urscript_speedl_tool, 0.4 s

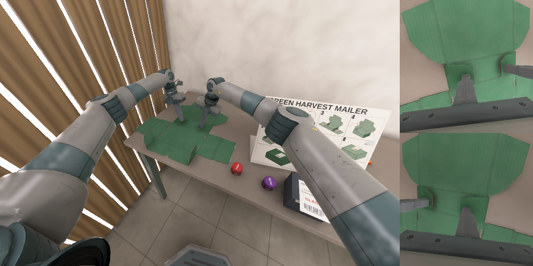R 13 500 619, -23 97 11, 87 26 -42, 0. L -115 501 679, 24 97 -11, 87 -26 -42, 0. Base. Head 13 42. Camera 527, 0 67 74, 100 0 0

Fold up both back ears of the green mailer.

speedl(in_tool([-0.001, 0.035, -0.158, -0.39, 0.00, 0.00]), a=5) # right
rq_move(254) # right
speedl(in_tool([-0.004, -0.036, -0.156, 0.39, 0.00, 0.00]), a=5) # left
rq_move(255) # left
set_base([0.000, 0.000, 0.000])
set_head([0.00, 0.00])
